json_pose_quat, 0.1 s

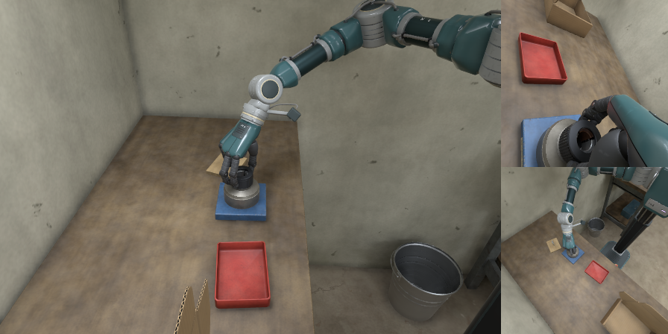R 551 -258 949, -1 -1 -100, 64 77 -1, 51, tips 15 14 124, 25 81 125, 6 81 125, -10 43 56, -22 42 51. Base. Camera 521 442 1486, 1 -81 -59, -100 -2 1
{"arm": {"position": [0.551, -0.258, 0.949], "rotation": [0.002, -0.342, -0.940, 0.003], "gripper": 0.051, "thumb": [0.015, 0.014, 0.124], "index": [0.025, 0.081, 0.125], "middle": [0.006, 0.081, 0.125], "ring": [-0.010, 0.043, 0.056], "little": [-0.022, 0.042, 0.051]}, "base": [0.000, 0.000, 0.000]}

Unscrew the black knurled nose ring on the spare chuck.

{"arm": {"rotation": [0.003, -0.193, -0.981, -0.001], "gripper": 0.037, "thumb": [0.014, 0.033, 0.121], "index": [0.023, 0.070, 0.124], "middle": [0.006, 0.071, 0.124], "little": [-0.021, 0.042, 0.051]}}
